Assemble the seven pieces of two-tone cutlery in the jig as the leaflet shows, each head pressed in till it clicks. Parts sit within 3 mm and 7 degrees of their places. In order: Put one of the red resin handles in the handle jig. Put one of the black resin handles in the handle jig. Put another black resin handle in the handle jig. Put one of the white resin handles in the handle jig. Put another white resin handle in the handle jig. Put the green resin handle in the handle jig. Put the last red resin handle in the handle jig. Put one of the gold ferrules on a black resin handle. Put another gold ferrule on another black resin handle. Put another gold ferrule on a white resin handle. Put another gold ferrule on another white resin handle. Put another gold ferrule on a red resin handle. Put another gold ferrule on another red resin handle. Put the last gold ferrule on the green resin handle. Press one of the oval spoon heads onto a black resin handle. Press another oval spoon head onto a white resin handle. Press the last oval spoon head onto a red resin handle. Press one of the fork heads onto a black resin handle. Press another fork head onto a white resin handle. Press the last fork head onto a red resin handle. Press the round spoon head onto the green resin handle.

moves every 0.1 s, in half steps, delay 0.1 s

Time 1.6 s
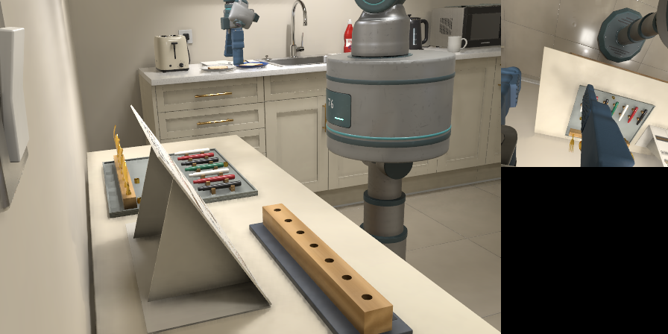C518 R489543656500600500529500404090e543406623

hold
hold
hold
hold
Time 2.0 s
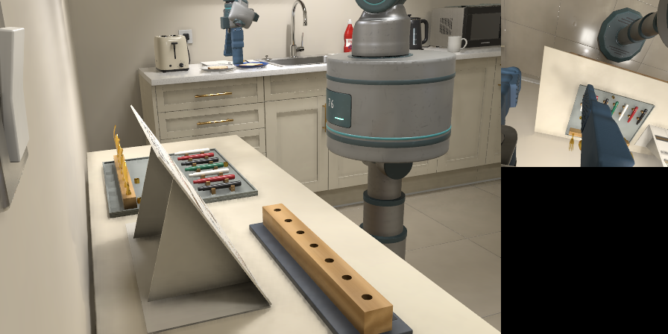C518 R489543655500600500529500404090e542406624

hold
hold
E503504
E515523
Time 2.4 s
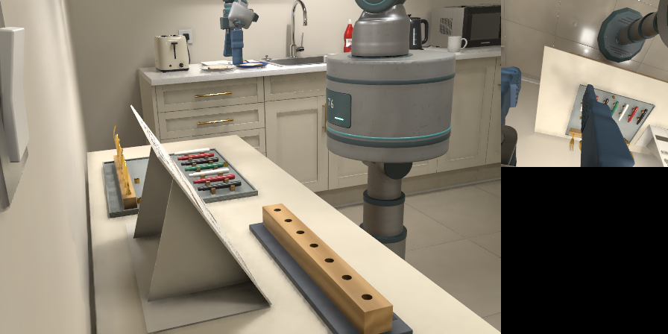C518 R489543655500600500529500404090e542406624

E536554
E558587
E575612
E582623
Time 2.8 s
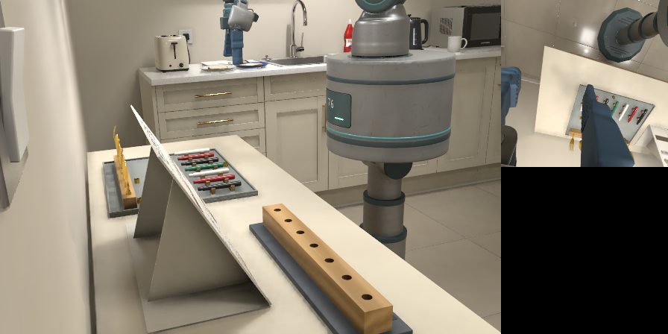C518 R489543655500600500529500404090e542406624

E577616
E561592
E538557
hold
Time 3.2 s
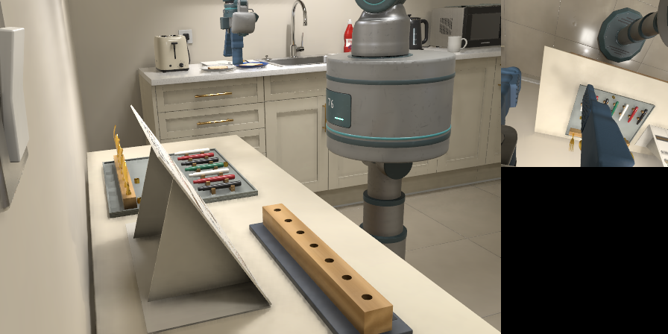C518 R489543655500600500529500404090e542406624

hold
hold
hold
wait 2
R498504485500500500460
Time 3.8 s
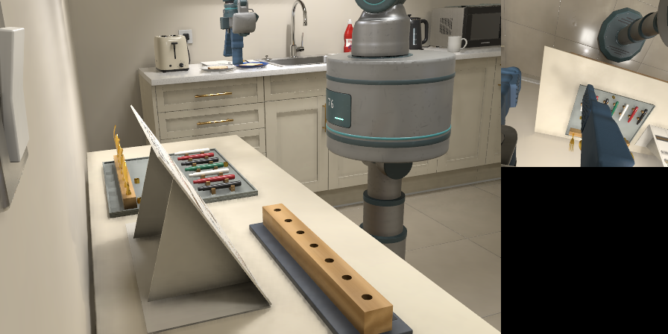C518 R489543655500600500529500404090e542406624

R493510467499498498460
R488520444495496490460
R486526424492494485460
R482532412492494480472
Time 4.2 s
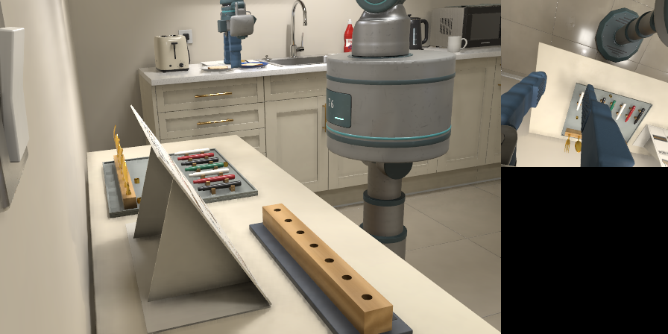C518 R487546649503600498531497405050e538408622

R481534405491496476500
R482534405492498474500
R483534405495500473500
R481534406498500471500
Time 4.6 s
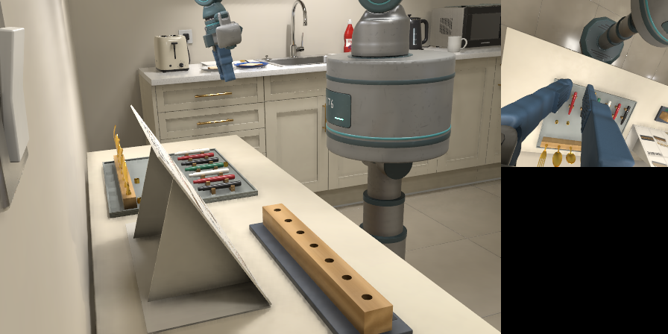C518 R482554629521597493532487406022e524415616

R482534406500500472500
R480534405502502473500
R480534407504502474500
R480534407506500474500
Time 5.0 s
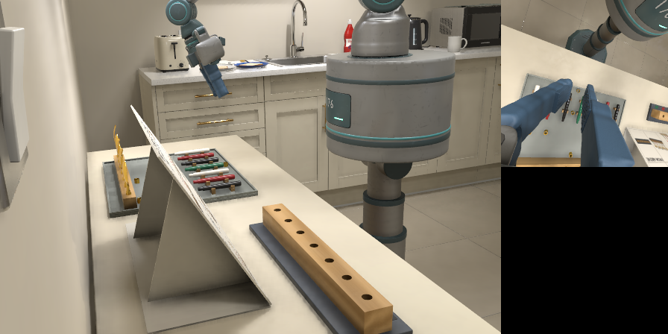C518 R478562608542591494528481406022e509428605

R480534407509500478500
R480534408509498482500
R480534408508496484500
R479536410509496488500
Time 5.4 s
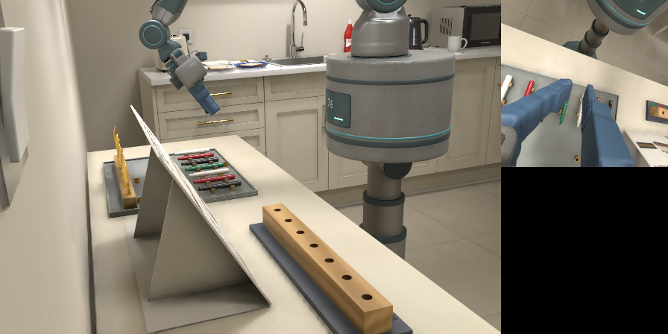C518 R473570588557582500525482405022e498445591

R479534412507494494500
R480530421503496499500
R484526435502498501500
R488520452
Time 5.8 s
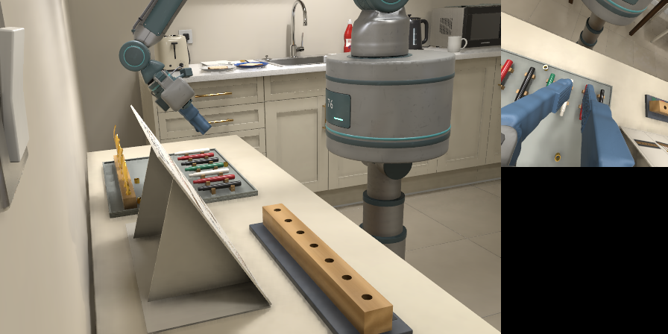C518 R468577569562578507528486405022e494460577

R490514461
R494508472
R496504483
R499502493
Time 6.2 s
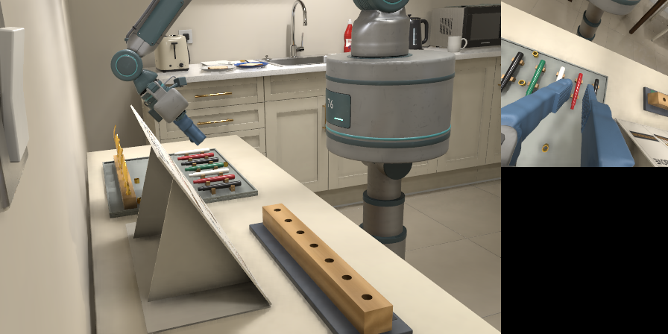C518 R465581559562578508528487405022e493466572

hold
hold
hold
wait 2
R504496502
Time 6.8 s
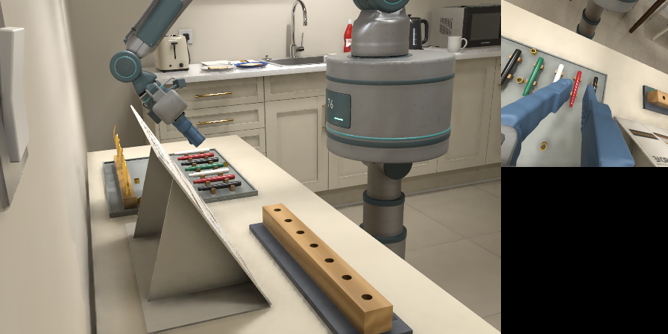C518 R465582558562578507528486405022e493467571

hold
hold
hold
R502500501
R502514501e498526499
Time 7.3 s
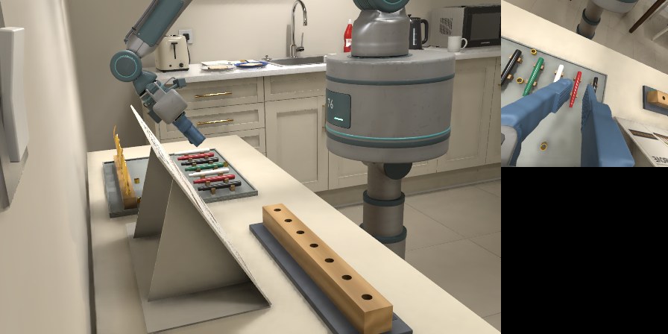C518 R465581559562578507528486405022e493466572

R503532499e498544499
R504544500e498554499
R502546501e496556498
R502544501e496554498
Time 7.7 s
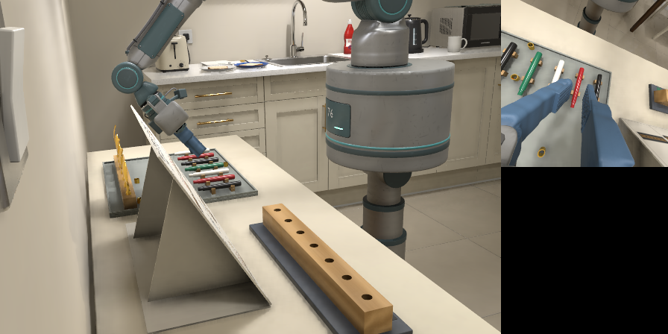C518 R465590559562578507528486405022e493473571

R502538501e498548499
R502528501e500540500
hold
hold
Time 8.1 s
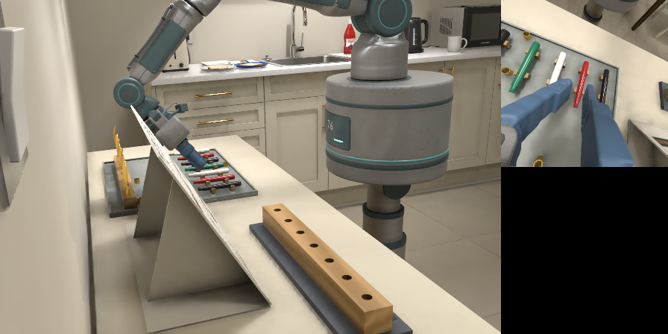C518 R465598559562578507528486405022e493482571

R503496499
hold
hold
hold
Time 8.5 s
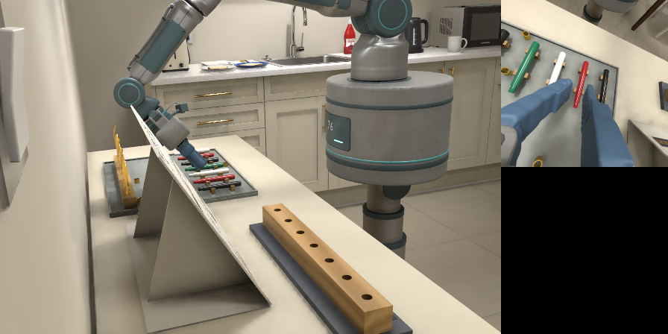C518 R465597558562578507528486405022e493482571

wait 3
R502498501
hold
hold
R503510499
R504524495
R503536493
R503540493499498502500
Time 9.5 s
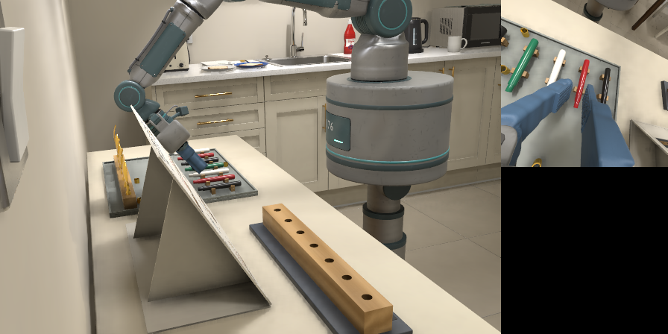C518 R465600558562578507528486405022e492485571

R502532496
R503520499
R502508501
hold
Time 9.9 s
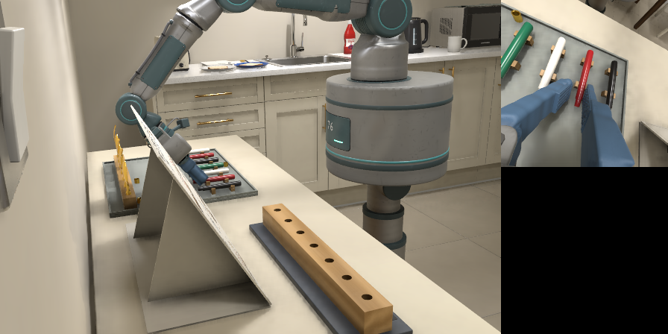C518 R465607557562578508529486405022e491490570

hold
hold
R502498501500500500478
hold
hold
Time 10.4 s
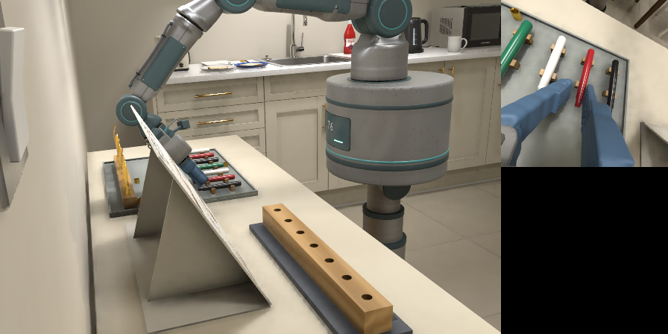C518 R465608557562578507529486405022e491491570

hold
hold
hold
R502490501
R502480501
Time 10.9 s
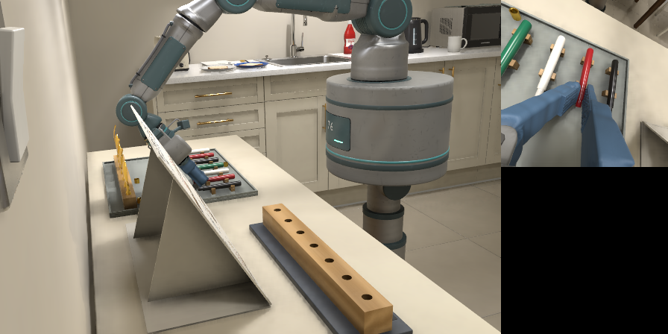C518 R465608557562578507528486405009e491491570

R502472501
R502466501
R502472501
R502486501
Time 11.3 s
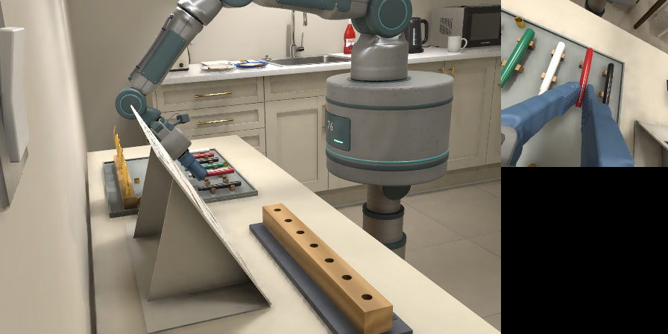C518 R465603557561579507529486405009e492486570

hold
hold
R504480500
R510460498
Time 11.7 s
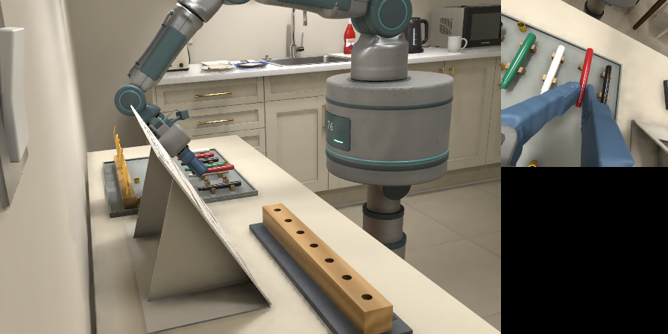C518 R465601557562578507529486405009e492485570

R513436495495504507500
R516418494493508512500
R516408494490510520500
R516412491490512524500
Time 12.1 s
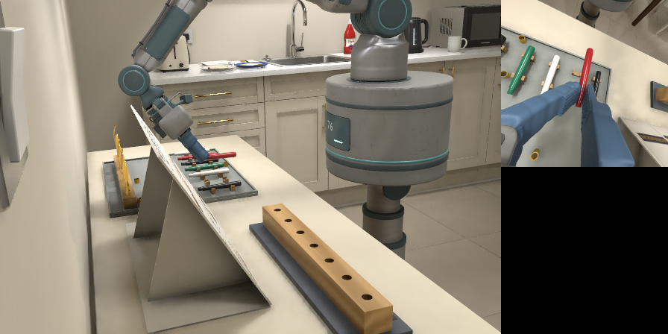C518 R467589556558582503527485405009e497470572

R518424492491510522500
R523438489491510520500
R532450487492508518500
R543456484492508518500
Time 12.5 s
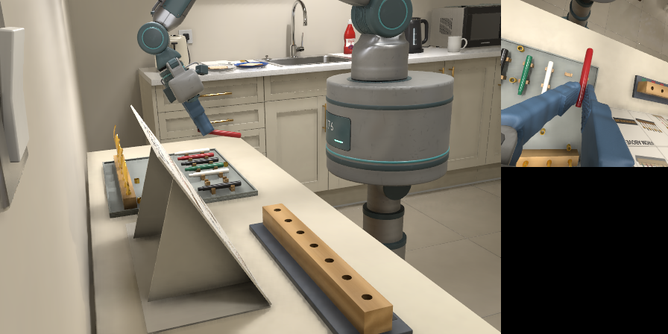C518 R471573554542590493522482404009e509447575

R558466480494508521500
R567476475494508521500
R568486470494506521500
R562494466495504519500
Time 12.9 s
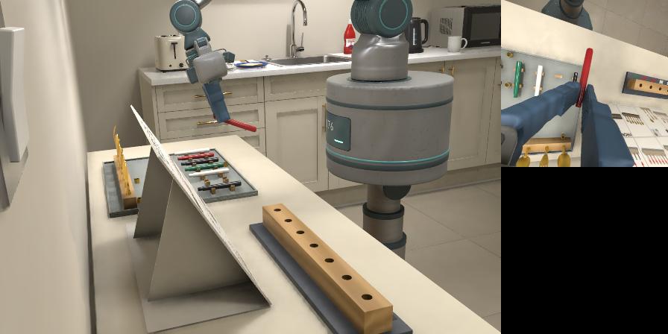C518 R482566550527595486519480404009e524431576

R553498459497502522500
R546498451497498524500
R542496444494496525500
R537496437493496529500
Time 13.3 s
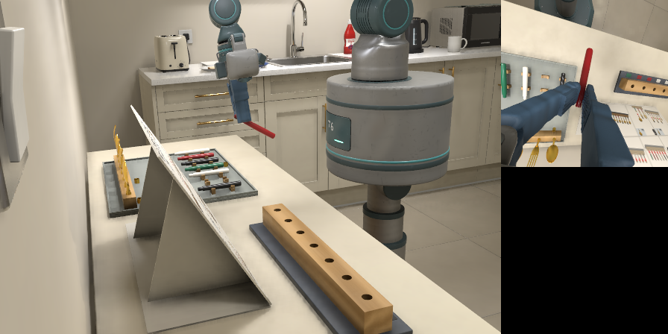C518 R495566539508598483522481404009e539422571

R533496432494494532500
R528496429494492532500
R523496428493492533500
R521496427493492533500
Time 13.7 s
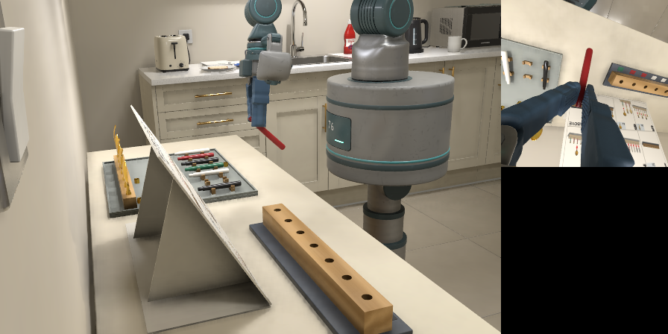C518 R501566525489597479530484406009e547420566

R521494423493490531500
R518492420492490531500
R516490417493492533500
R517490415492492533500
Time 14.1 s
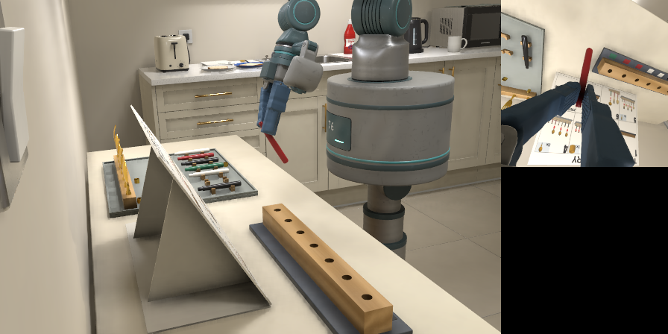C518 R506566508467591474540488409009e553421556

R518492415491492533500
R519492413489490532500
R520492406488490532500
R520494401488492530500
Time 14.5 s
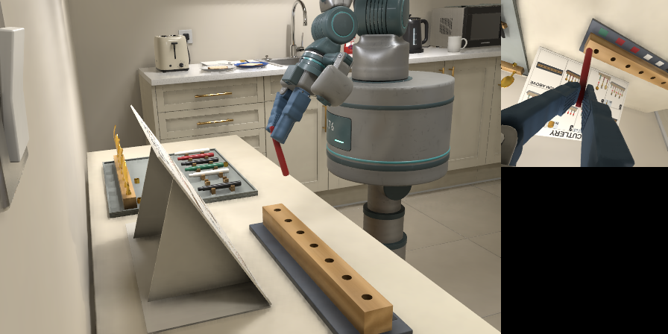C518 R509565489448578466547493412009e560426543

R522502403488494528500
R523508410490494524500
R519516424492496514500
R516522440
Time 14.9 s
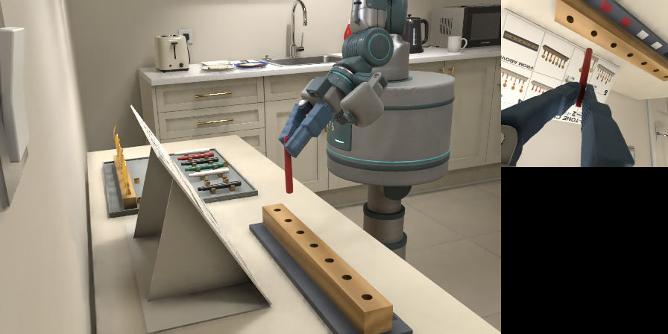C518 R514565468435563458552497415009e567436527

R511528460
R510530475
R504526489
R502516497
